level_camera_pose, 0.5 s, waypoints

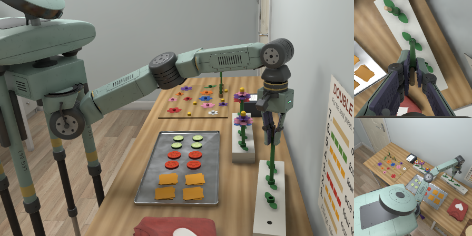R 242 480 912, 0 100 0, 74 0 -67, 9. Base. Camera 1479, -3 40 92, 100 7 0
R561620478500600500574500433009 B500500500

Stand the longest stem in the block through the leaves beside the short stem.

R560623478500600500574500433006
